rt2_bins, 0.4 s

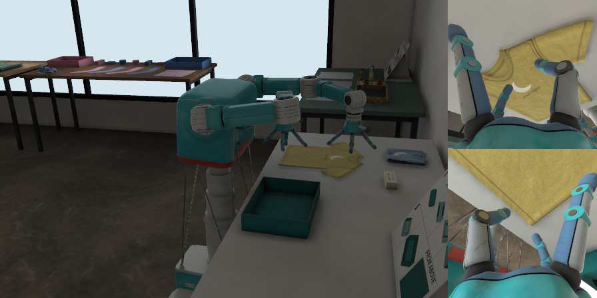R 296 50 77, 0 0 -100, 4 -100 0, 55, tips 0 -34 123, 93 0 111, 0 34 123, -96 0 109. L 582 73 84, -1 1 -100, 3 -100 -1, 55, tips 0 35 123, 93 0 111, 0 -34 123, -97 0 108. Base. Camera 699 -1791 781, -33 88 -35, 94 34 -4

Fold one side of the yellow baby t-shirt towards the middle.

0 127 130 113 128 128 128 143 128 128 128 128 128 128 128 128 128 128 128 128 131 121 109 128 128 128 142 128 128 128 128 128 128 128 128 128 128 128 128 128 128 128
